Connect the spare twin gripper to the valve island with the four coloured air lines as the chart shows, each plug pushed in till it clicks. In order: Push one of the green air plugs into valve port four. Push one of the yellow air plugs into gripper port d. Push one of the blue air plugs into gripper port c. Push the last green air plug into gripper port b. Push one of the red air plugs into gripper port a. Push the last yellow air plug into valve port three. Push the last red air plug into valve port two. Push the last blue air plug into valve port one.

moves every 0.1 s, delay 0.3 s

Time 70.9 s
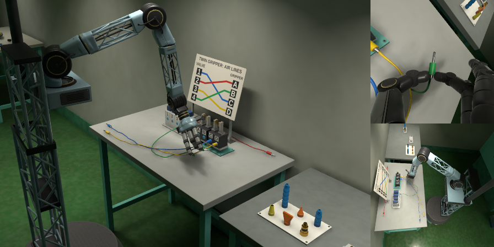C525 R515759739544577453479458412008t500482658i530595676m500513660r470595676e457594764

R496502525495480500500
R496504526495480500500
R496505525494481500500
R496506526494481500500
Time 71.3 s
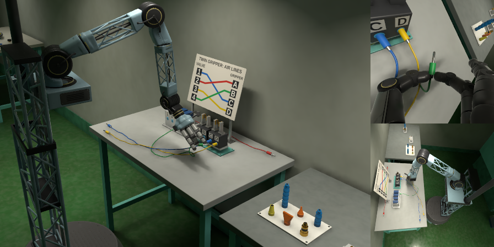C525 R514759750555574462505451413008t500482658i530595676m500513660r470595676e455594771

R497507527494480499500
R497508526495480499500
R497510525495481499500
R498510524494483499500
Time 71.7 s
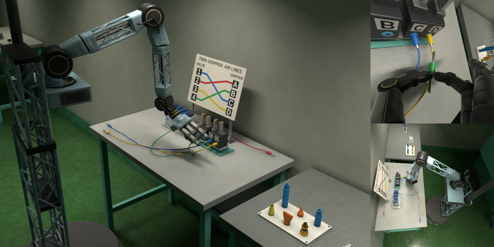C525 R512761761564571472529444422008t500482658i530595676m500513660r470595676e453596777

R498509521495485499500
R499507518496487499500
R499505511497491499500
R500503507498495499500
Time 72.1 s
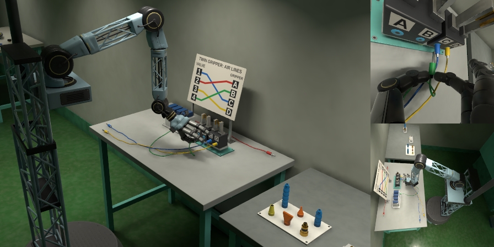C525 R511764772571569485547438438008t500482658i530595676m500513660r470595676e452601783

R499502504
R500501501500499500500
R500500500
hold
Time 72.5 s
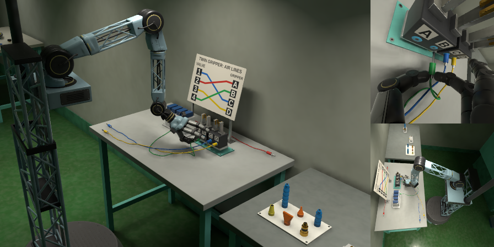C525 R511767778573567491554434448008t500482658i530595676m500513660r470595676e452604786

hold
hold
hold
Rt500514491m500478486
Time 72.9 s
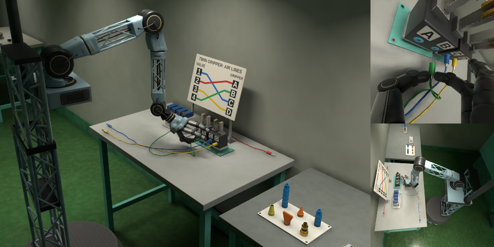C525 R511767778573567492555434448008t500482658i530595676m500513660r470595676e452605786

R501500500501500499500t500516489m500475483
R502501501502501498500t500517489m500474482
R503501502503501498500t500518489m500473482
R503501504
R504500504
R505500504
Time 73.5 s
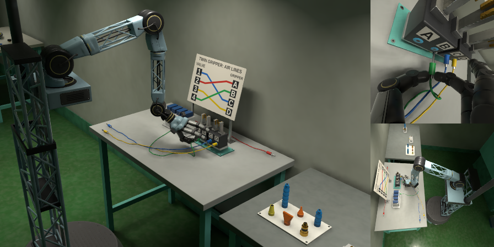C525 R511767778574567492554434448008t500482659i530595676m500513660r470595676e452605786

R505500504
R504500503
R503500503
R503500502
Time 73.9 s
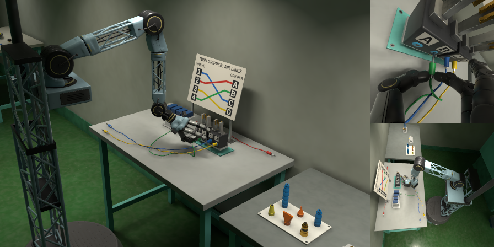C525 R513767780575566493553434446008t500482659i530595676m500513661r470595676e453606785

hold
hold
hold
hold
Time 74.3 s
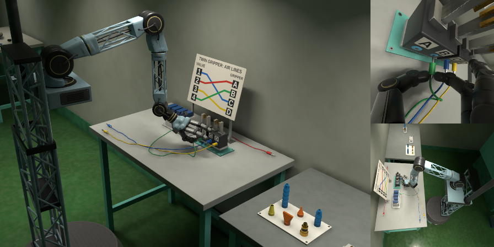C525 R514767781575566493553434446008t500482659i530595676m500513661r470595676e452606786

hold
hold
hold
hold
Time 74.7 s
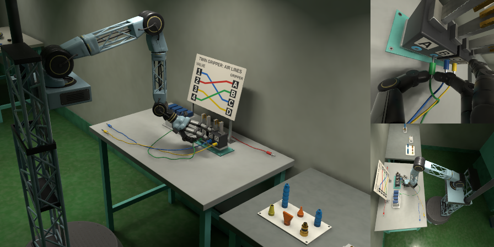C525 R515767781575566493553434446008t500482659i530595676m500513661r470595676e452606786

hold
R504499503502504497500
R506499506504507495500
R508500508506509494500
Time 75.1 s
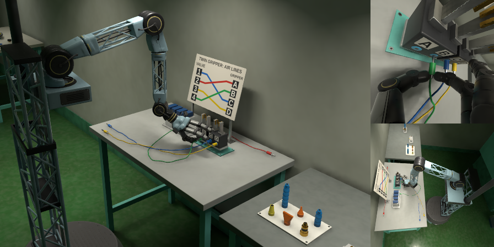C525 R515767781575566493553434446008t500482659i530595676m500513661r470595676e452606786

R510500508506509494500
R511499507
R513499509
R513499509
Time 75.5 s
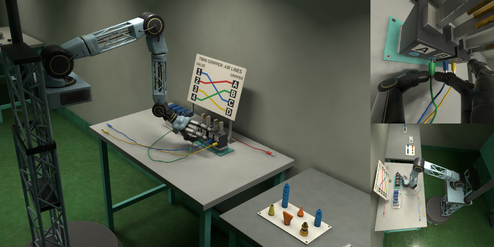C525 R516767783578562489543435438008t500483659i530595676m500514661r470595676e452608787

R511500507
hold
R506500503500501499500
hold
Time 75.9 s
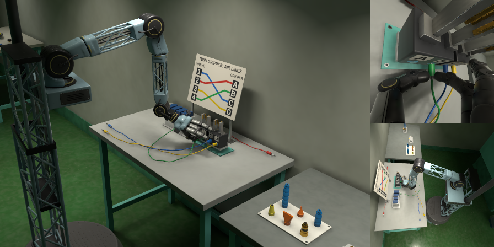C525 R518767785578561488541435435008t500483658i530595676m500514661r470595676e452610788

hold
R503499500
R500499497501500499500
R499500497
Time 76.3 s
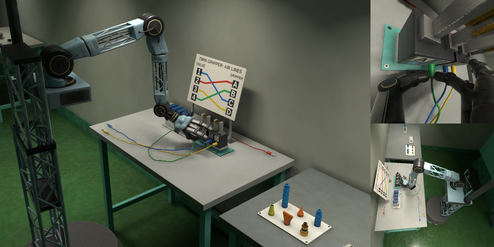C525 R519767785579561487540435435008t500483658i530595676m500514661r470595676e452610788

hold
hold
R500500498t500509494m500485491
Rt500499500m500499500
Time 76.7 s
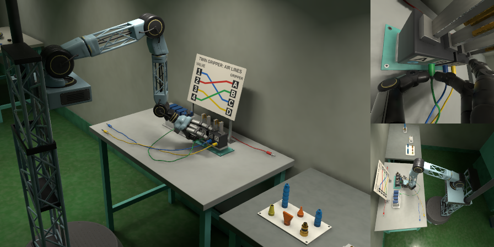C525 R519767785579560488540435435008t500483659i530595676m500514661r470595676e452610788

Rm500501500
Rt500499500
Rt500499500m500502500
Rt500498500m500502500
Rt500495500i500502499m500505500r500502499
Rt500495499i500515492m500504499r500515492
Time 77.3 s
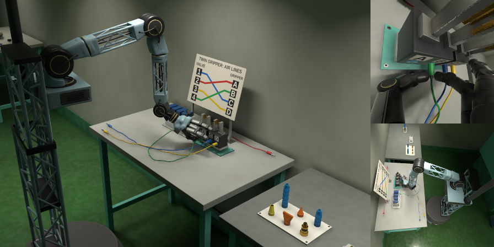C525 R518767784579560488539435435010t500481659i530595676m500514661r470595676e452610788

Rt500497499i500517491r500517491
Rt500501499i500516490r500516490
R498498501t500499500i500515490m500503500r500515489
R495496501t500495500i500513491m500507500r500513490
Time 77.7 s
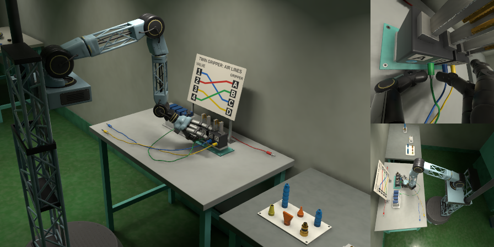C525 R519767784579560488539435435018t500477658i530602672m500518661r470603672e453610788

R488492503500499500500t500491501i500510492m500510500r500510492
R482489506500497501500t500489500m500511499
R475486512500494502500t500491500i500503497m500509499r500502498
R469484518500491502500i500505496m500506500
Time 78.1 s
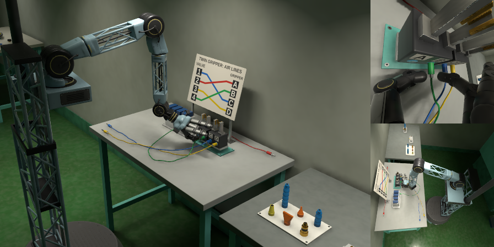C525 R517766784579560488539435435025t500475658i530622660m500523661r470621660e452609788

R462483525501487503500
R460483531501484504500i500503497
R460483535501482504500
R462484539501481504500
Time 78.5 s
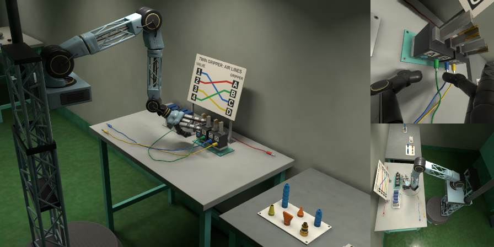C525 R506760790578562496547436439044t500466658i530623659m500533660r470624657e449603789

R465484543501481504500
R467484545501481505500
R470484547501482505500
R473485549502482505500
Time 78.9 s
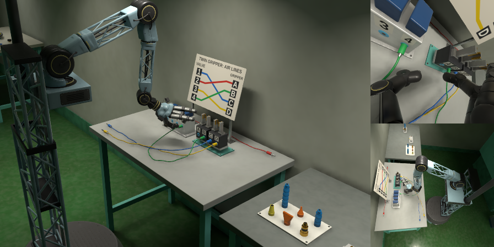C525 R489753806573566516565440453046t500464658i530625657m500534660r470624657e444593791

R475487552502483505500
R478487552501484504500
R480488553501486504500
R481490554502487505500
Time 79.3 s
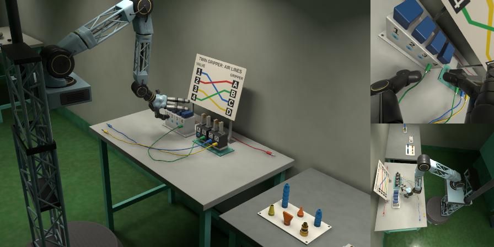C525 R477747826563570534578445470046t500464658i530625657m500534660r470624657e438584793

R482494555502489506500
R484496555501490506500
R486500557501492506500
R488505556501494506500
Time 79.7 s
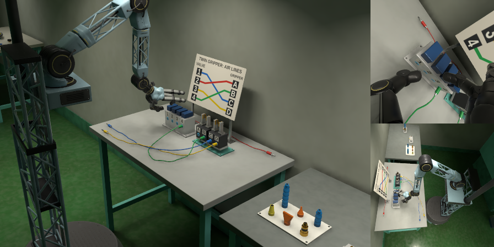C525 R468743848550573546585450485046t500464658i530625657m500534660r470624657e433579795

R492512554501497506500
R496517553500500507500
R503522550499503508500
R510526546498506509500
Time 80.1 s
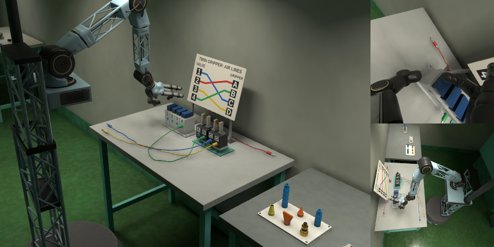C525 R463744872540576551590457494046t500464658i530625657m500534660r470624657e430580800

R521530538497509509500
R528530532497512509500
R533529525496513509500
R536527520495514509500
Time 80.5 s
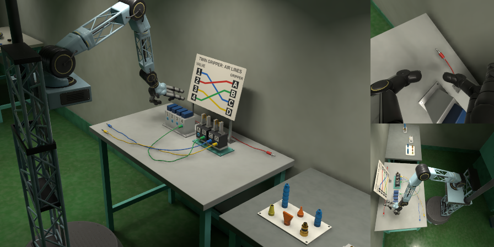C525 R465754892533582548594468489046t500464658i530625657m500534660r470624657e427591811

R536524515495513508500
R533521512495512507500
R528516508496510506500
R522512506497508504500
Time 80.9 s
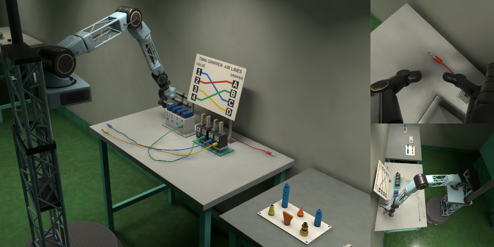C525 R479766901529589536594481473046t500464658i530625657m500534660r470624657e420606824

R515508503497505502500
R509506501498503501500
R504502501
R502501500500501500500
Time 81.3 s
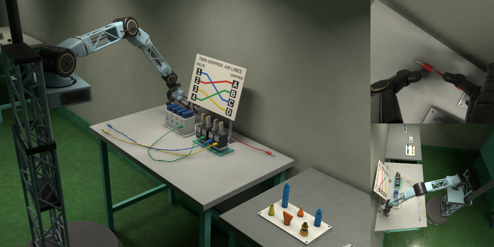C525 R488772904525593529592487463046t500464658i530625657m500534660r470624657e413622833

hold
hold
hold
R500499499
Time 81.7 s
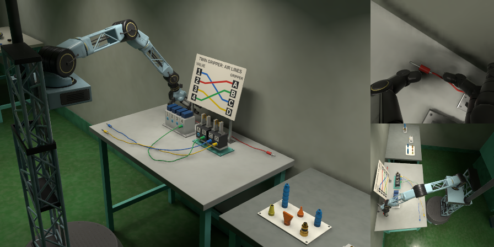C525 R491774905524593526591488460046t500464658i530625657m500534660r470624657e412627834

hold
hold
Re503499498
Re508498495
R501500500
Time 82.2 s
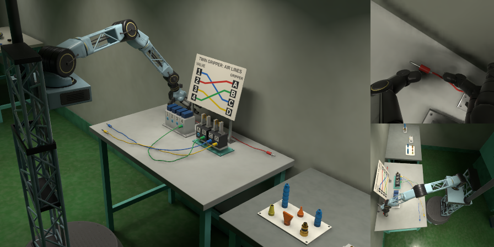C525 R491774905524593526591488460046t500464658i530625657m500534660r470624657e412626834

Re508498494
Re512498492
hold
Re508498494
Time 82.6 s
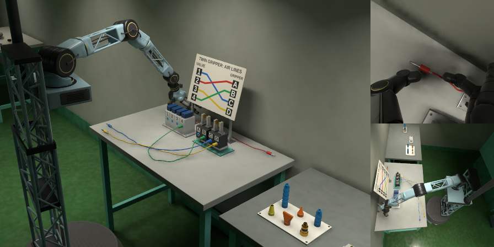C525 R491774905525593526591487460046t500464658i530625657m500534660r470624657e414626833

R499500500e508498494
Re507499495
hold
hold
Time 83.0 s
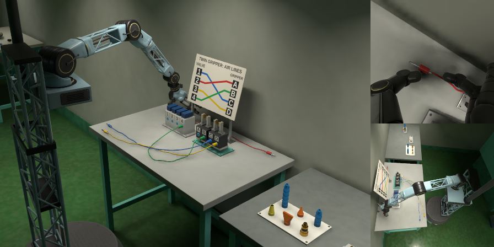C525 R491774905525593526591487460046t500464658i530625657m500534660r470624657e417625831

hold
hold
hold
R499501500
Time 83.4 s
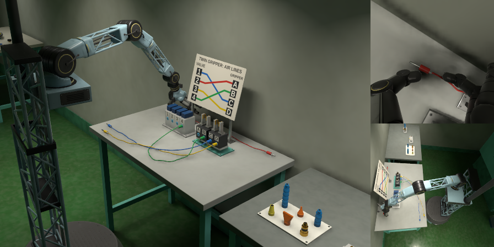C525 R491774905525593526591487460046t500464658i530625657m500534660r470624657e419625829

R499502500500499500500
R499503501500497500500
R499504501500496500500
R499505501501497500500
R499506501501498500500
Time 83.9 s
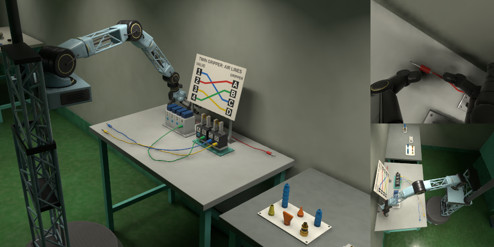C525 R491774905524593526591487461046t500464658i530625657m500534660r470624657e419625829

R499506500
R499506500
R500505500
R500506500
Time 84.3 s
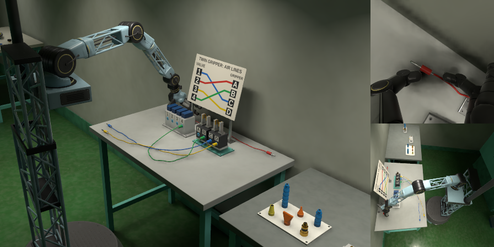C525 R490777905523593528593488465046t500464658i530625657m500534660r470624657e421627828

R500506500
R500507499
R500506500
R500499500
